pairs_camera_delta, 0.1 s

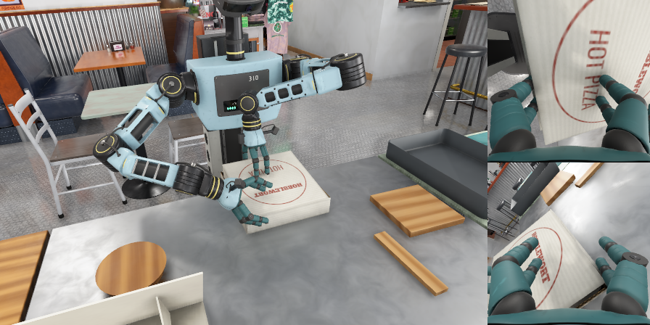R 53 115 879, 88 32 35, -14 88 -45, 87, tips 18 -52 131, 19 51 131, -19 52 131, -19 -52 131. L 42 14 1063, 11 93 35, 31 30 -90, 84, tips 19 52 131, 19 -48 131, -19 -49 131, -19 52 130. Base. Camera 622, -5 -87 -50

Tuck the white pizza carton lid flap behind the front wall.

R: position x=+0 y=+0 z=+1 rotation rx=+0.3 ry=+0.3 rz=+0.2 grip=+1 thumb thumb_x=+0 thumb_y=+0 thumb_z=+0 index index_x=+0 index_y=+0 index_z=+0 middle middle_x=+0 middle_y=-4 middle_z=+1 ring ring_x=+0 ring_y=+0 ring_z=+0 | L: position x=-4 y=-2 z=+12 rotation rx=+5.5 ry=-1.2 rz=+1.5 grip=-9 thumb thumb_x=+0 thumb_y=-4 thumb_z=+1 index index_x=+0 index_y=+4 index_z=+0 middle middle_x=+0 middle_y=+6 middle_z=+0 ring ring_x=+0 ring_y=-3 ring_z=+1 | base forward=+0 left=+0 turn_left=+0.0
